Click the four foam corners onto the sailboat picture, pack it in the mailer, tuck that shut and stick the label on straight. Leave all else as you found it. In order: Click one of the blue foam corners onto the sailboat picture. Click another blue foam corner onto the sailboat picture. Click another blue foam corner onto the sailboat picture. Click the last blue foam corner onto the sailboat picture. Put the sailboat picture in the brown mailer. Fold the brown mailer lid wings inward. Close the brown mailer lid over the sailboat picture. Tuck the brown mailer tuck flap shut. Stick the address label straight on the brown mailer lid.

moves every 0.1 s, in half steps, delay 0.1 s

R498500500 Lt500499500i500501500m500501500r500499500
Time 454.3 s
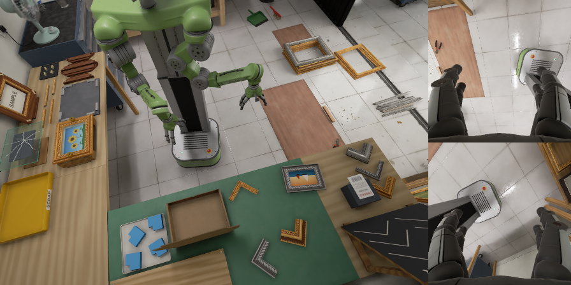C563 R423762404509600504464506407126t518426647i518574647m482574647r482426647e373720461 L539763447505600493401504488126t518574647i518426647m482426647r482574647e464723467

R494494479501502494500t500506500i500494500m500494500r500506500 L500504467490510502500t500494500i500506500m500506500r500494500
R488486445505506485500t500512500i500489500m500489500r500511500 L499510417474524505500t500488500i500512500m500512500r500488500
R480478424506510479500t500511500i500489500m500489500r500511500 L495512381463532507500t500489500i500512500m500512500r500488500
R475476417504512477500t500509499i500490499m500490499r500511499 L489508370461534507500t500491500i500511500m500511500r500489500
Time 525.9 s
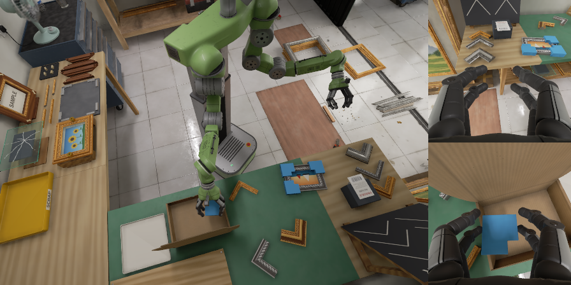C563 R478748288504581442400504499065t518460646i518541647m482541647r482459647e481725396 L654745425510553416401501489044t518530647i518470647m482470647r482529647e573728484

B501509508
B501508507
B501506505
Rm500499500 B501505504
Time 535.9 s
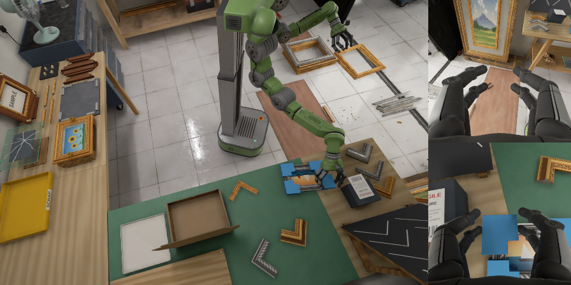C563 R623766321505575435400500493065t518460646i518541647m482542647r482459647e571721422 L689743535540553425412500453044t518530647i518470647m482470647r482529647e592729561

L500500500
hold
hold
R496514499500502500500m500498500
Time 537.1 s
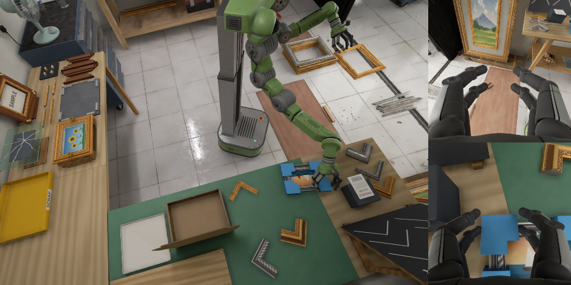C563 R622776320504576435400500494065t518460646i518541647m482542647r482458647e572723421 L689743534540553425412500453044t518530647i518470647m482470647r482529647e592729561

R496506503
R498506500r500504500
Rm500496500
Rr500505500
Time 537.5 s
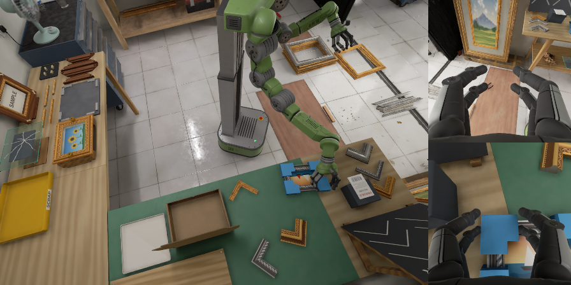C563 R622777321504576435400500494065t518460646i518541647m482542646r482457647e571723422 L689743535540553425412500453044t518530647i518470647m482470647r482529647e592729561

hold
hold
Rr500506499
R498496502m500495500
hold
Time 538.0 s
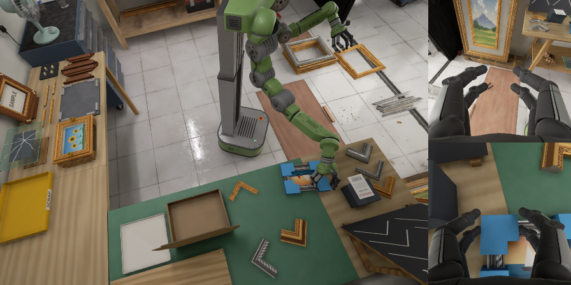C563 R622778321504576435400500494065t518460646i518541647m482542646r482458647e571723422 L689743535540553425412500453044t518530647i518470647m482470647r482529647e592729561

Rr500506500
Rm500494500
Rr500506500
Rm500493500
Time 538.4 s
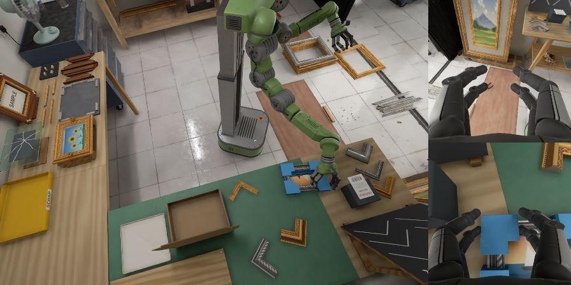C563 R622777321504576435400500494065t518460646i518541647m482543646r482458646e571723422 L689743535540553425412500453044t518530647i518470647m482470647r482529647e592729561

Rt500494500i500506500m500499501r500501500
R498496500t500488500i500511500m500506501r500494500
Rm500508500r500492500
R496496503t500494500m500508500r500491500
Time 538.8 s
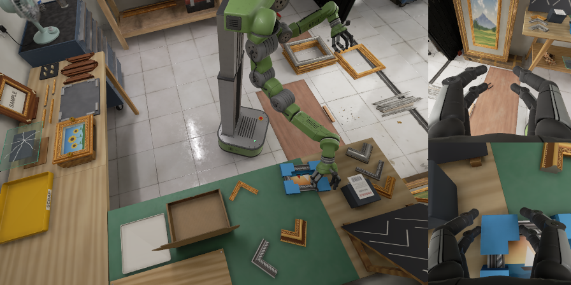C563 R622777321504576435400500494076t518454646i518546647m482544647r482457647e571723422 L689743535540553425412500453044t518530647i518470647m482470647r482529647e592729561

R498496502m500505499
R498496502r500497500
R498486502
R498470502
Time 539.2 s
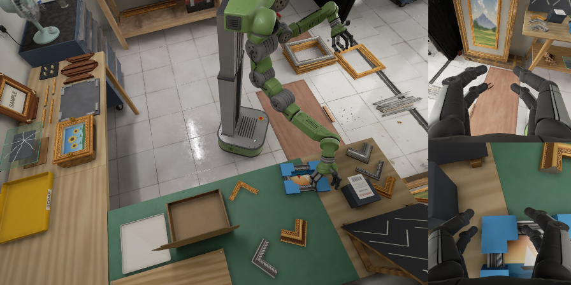C563 R621777321504576435400500494087t518448646i518551647m482551647r482448647e571723422 L689743535540553425412500453044t518530647i518470647m482470647r482529647e592729561

R486466502492498503500
R464480502479494506500
R446494506469490510500
R442496506465488510500
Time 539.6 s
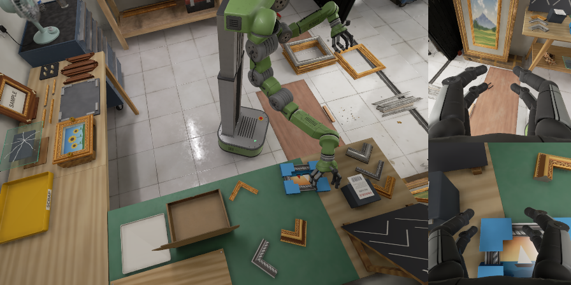C563 R618772321504572430400497492088t518448646i518552647m482552646r482448647e568725425 L689743534540553425412500453044t518530647i518470647m482470647r482529647e592729561

R454502506471490507500
R476514502484496503500
R494522499 L500500500
R500526500
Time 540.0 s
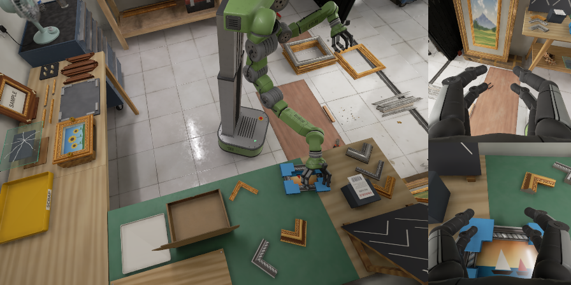C563 R609772322506558419401491487088t518448646i518552647m482552646r482448647e560733434 L689743535540553425412500453044t518530647i518470647m482470647r482529647e592729561

R500520502
R494518503500500502500
Rr500497500
hold
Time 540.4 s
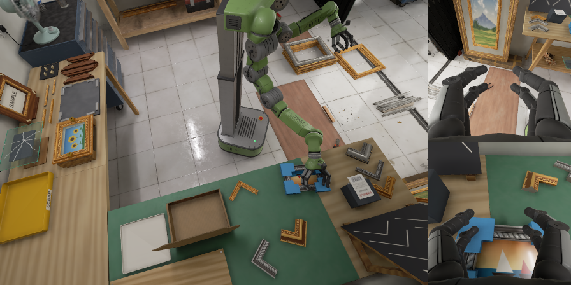C563 R610774321506556418401492487088t518448646i518552647m482552646r482450646e560733434 L689743535540553425412500453044t518530647i518470647m482470647r482529647e592729561

R496516503
R496500503t500507500i500494500m500494500r500506501 L501502492504504499500
R496474503t500512500i500489500m500489500r500512501 L500506480512512498500
R498448500t500511500i500488500m500488500 L499508470516516499500
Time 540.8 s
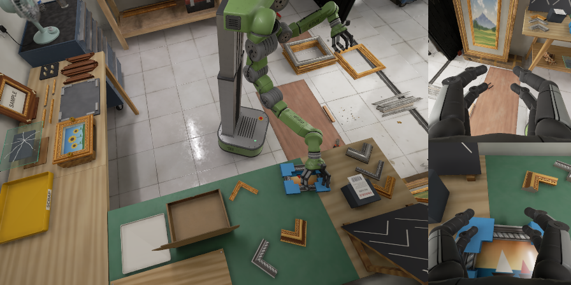C563 R610774322506557418401492487085t518449647i518551647m482551646r482449646e560733434 L689744534539554425411501454044t518530647i518470647m482470647r482529647e593729561

R498430500t500507500i500488500m500488500r500512500 L499508470518518499500
R504436511500492500500t500504500i500488500m500488500r500512500 L497510472518518497500
R515446528500480500500t500505500i500495500m500495500r500505500 L497510472518520497500
R526462540502470500500i500495500m500495500r500505500 L499510470518520499500
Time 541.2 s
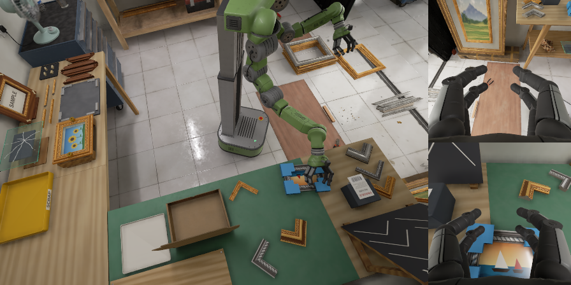C563 R610762322507557418402491485059t518461647i518536647m482536647r482464647e559731435 L689746528531562428406507466044t518530647i518470647m482470647r482529647e597727559

R533476547502466498500t500505500i500496500m500496500 L501510469518518499500
R535486547502464498500t500505500 L501510469518518497500
R535490547502462498500t500505500i500498500 L501510469518518497500
R533488547502462498500t500503499i500494499m500494499r500507498 L498510468518518497500
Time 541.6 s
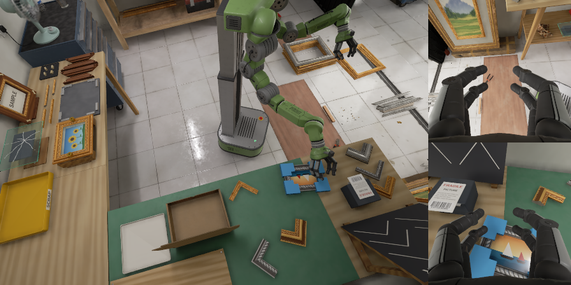C563 R618756332527558423408491462048t518467647i518531647m482531647r482469647e555731441 L689749521522571433403512481044t518530647i518470647m482470647r482529647e602725557

R533488547501462496500t500502500i500499500m500499500r500501500 L498510468518518499500
R533488547501462496500i500501500m500501500 L499510470518518499500
R533490549502462498500 L499510470518518497500
R532488551502462498500r500499500 L499510470518520497500
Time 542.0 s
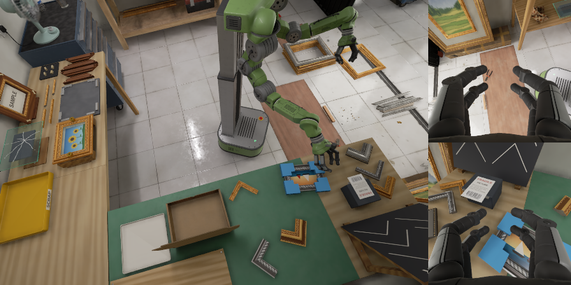C563 R626754342548558434422493438042t518470646i518528646m482528646r482471647e551731445 L689752514514580441401515496044t518530647i518470647m482470647r482529647e606723553

R530488552504462497500 L499510470518518497500
R530490554504462497500 L498510468518518497500
R530490554502462498500 L498510468518518499500
R528490556502462498500 L500510467518518499500
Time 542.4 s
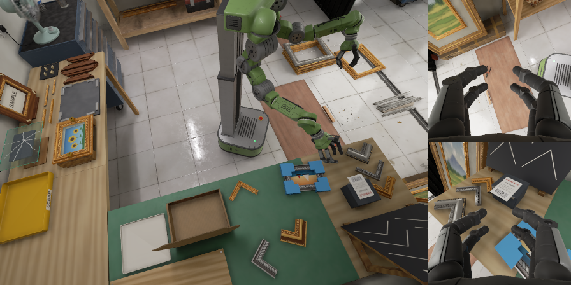C563 R633752354564558450442495419043t518470647i518530647m482530646r482470647e549731447 L689755508508587451402516512044t518530647i518470647m482470647r482529647e610721549

R528490556504462497500 L499512470518518497500
R528488556504462497500 L499510470516518497500
R527488558502460498500 L499510470516518497500
R527490558502460498500 L498510468518518497500
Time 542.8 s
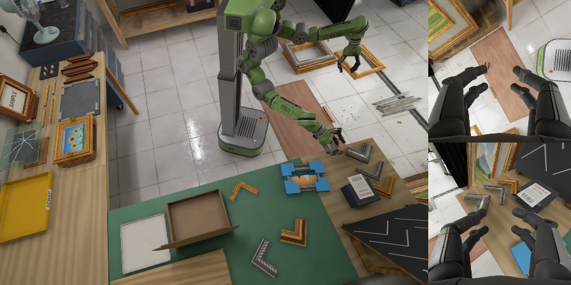C563 R640750366576557470466497406044t518470647i518530647m482530646r482470647e549730447 L689758501503592462405515528044t518530647i518470647m482470647r482529647e615719543

R527490558504462497500 L498510468518518497500
R527490560504462497500 L498510468518520497500
R527488560504462497500 L499510470518518499500
R527490560504462497500 L499510470518518499500
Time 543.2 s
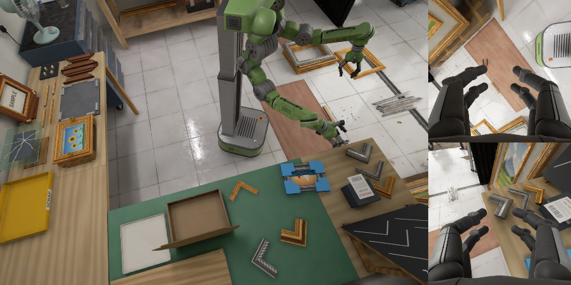C563 R646747379583556493493498400044t518470647i518530647m482530646r482470647e551729445 L689760494501596474410512543044t518530647i518470647m482470647r482529647e618717537

R527490562502462498500 L499510470518518497500
R527488562502462498500 L497512470518518497500
R525488562502462498500 L497512470518518497500
R525488562502462500500 L498510468518520497500
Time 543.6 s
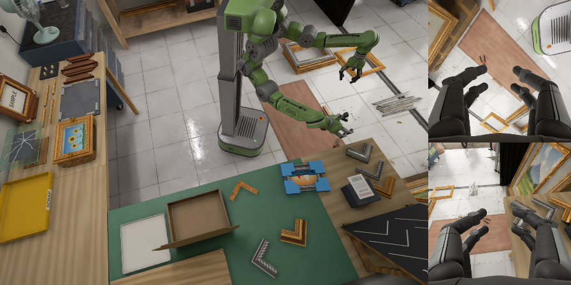C563 R652745393582554516520499402044t518470647i518530647m482530646r482470647e554727442 L689763488499599487417506556044t518530647i518470647m482470647r482529647e621714529

R526488564502462500500 L498510468518520497500
R519490549502470498500 L498508476512514498500
R509496525
hold
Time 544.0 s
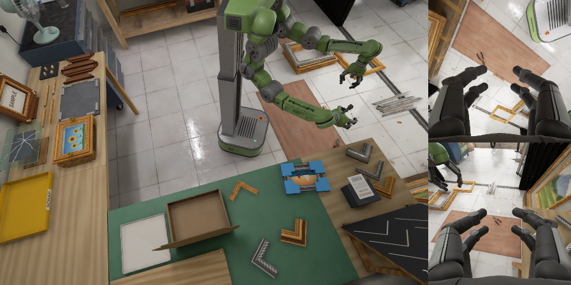C563 R658743405576553537545499410044t518470647i518530647m482530646r482470647e559725439 L689766481499600500425500566044t518530647i518470647m482470647r482529647e624711522

L497498505500500498500
R496496503
hold
B500499497
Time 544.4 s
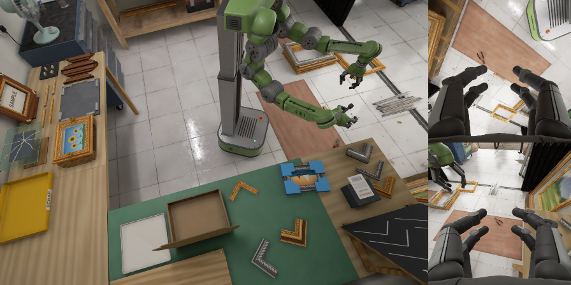C563 R658743406575553539546500411044t518470647i518530647m482530646r482470647e560725439 L689766481500600500426500567044t518530647i518470647m482470647r482529647e623711522

B501495490
L498498500 B502490478
B504484466
B505480456
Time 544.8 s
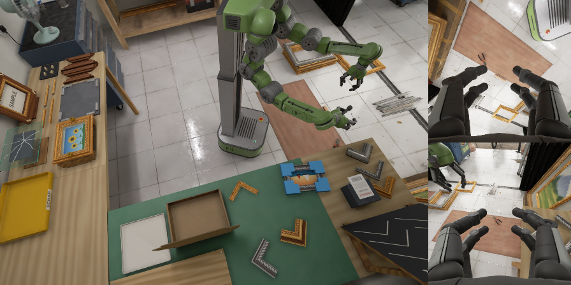C563 R654743401577553536543499410044t518470647i518530647m482530646r482470647e557725436 L688766475500600499428501569044t518530647i518470647m482470647r482529647e623711517

B505475447
B505471438
B506468431
B506466426
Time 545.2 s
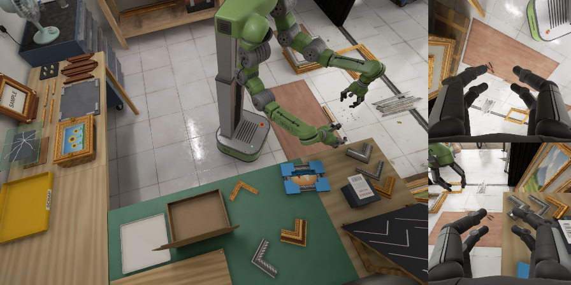C563 R635743373581553524529500404044t518470647i518530647m482530646r482470647e544725423 L679766441500600500439500579044t518530647i518470647m482470647r482529647e622711493

B506464423
B506463421
B507463421
B506465422
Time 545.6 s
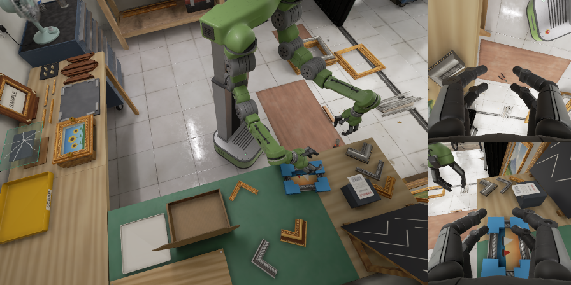C563 R597743340585553505506500400044t518470647i518530647m482530646r482470647e520725409 L656766396500600500459500591044t518530647i518470647m482470647r482529647e612711459

B506466426
B506468431
B506472439
B504476447
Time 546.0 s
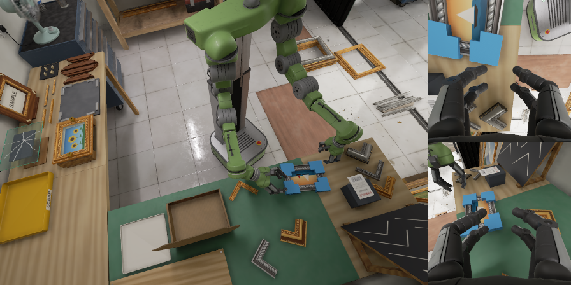C563 R555743315584553486484500401044t518470647i518530647m482530646r482470647e495725400 L625766357500600500480500598044t518530647i518470647m482470647r482529647e596711429

B504480457
B503485467
B502490478
B501496490
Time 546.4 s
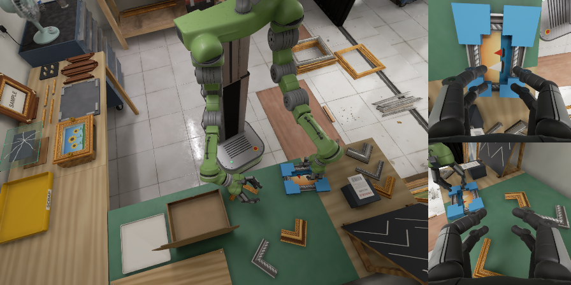C563 R526743306581553475471500404044t518470647i518530647m482530646r482470647e479725398 L601766337500600500493500600044t518530647i518470647m482470647r482529647e583711413

hold
hold
hold
hold
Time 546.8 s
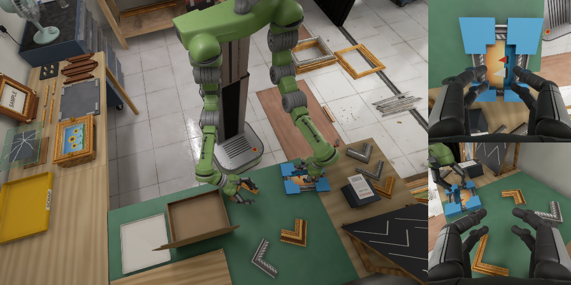C563 R524743305581553474469500405044t518470647i518530647m482530646r482470647e477725398 L599766336500600500495500600044t518530647i518470647m482470647r482529647e581711411

hold
L498498502t500502500i500498500m500498500r500503500
Lt500517502i500482502m500482502r500518502
Lt500541498i500457498m500457498r500543498
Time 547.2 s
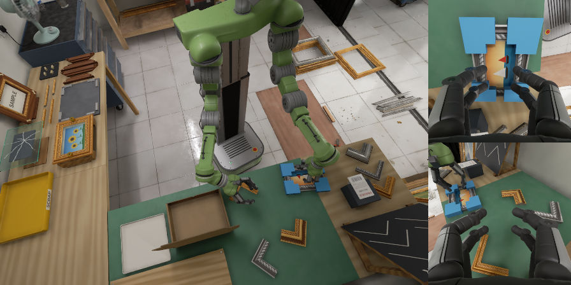C563 R523743305581553474469500405044t518470647i518530647m482530646r482470647e477725397 L599766335500600500495500600044t518531647i518470647m482470647r482530647e581711411

Lt500557487i500446491m500446491r500554491
R503498504 Lt500550480i500451484m500451484r500549484
Li500467483m500466483r500533483
Lt500513491i500481487m500481487r500519487
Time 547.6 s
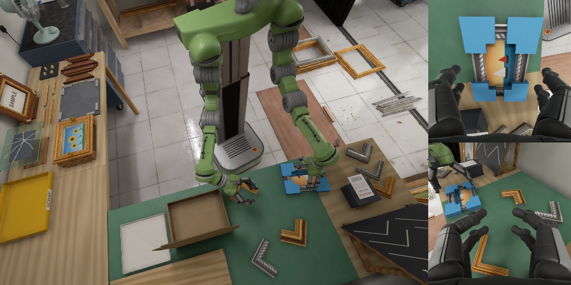C563 R523743305581553474469500405044t518470647i518530647m482530646r482470647e477725397 L599766336500600500495500600126t518587637i518417641m482417641r482583641e581711411

Lm500491493
Lt500507494
Lt500503497
Lt500501498
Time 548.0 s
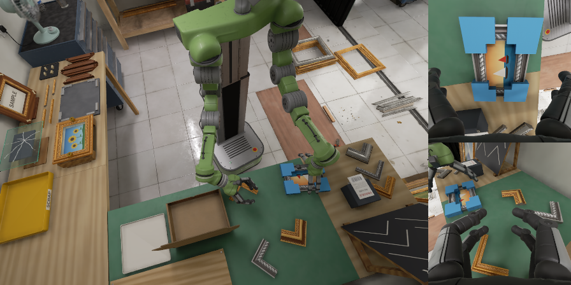C563 R523743305581553474469500405044t518470647i518530647m482530646r482470647e477725397 L599766336500600500495500600126t518600628i518400630m482399629r482601630e581711411

L500500502t500498500i500502501m500502501r500498501
L505518503t500494504i500506504m500506504r500494504
L509540506500498500500i500505503
L511552506t500499501i500501501m500501501r500499501
L509552504500498500500t500497502i500505503m500505503r500495503
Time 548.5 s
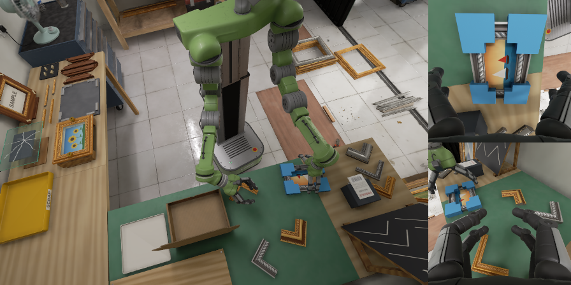C563 R523743305581553474469500405044t518470647i518530647m482530646r482470647e477725397 L600770336500600500494500600126t518597630i518404633m482403632r482596632e582713411

L505546503i500501501m500502501r500498501
L503540504i500504502m500503502r500497502
L503536504t500501499i500499499m500500499r500501499
L501534504t500501500i500500499m500501501r500499501
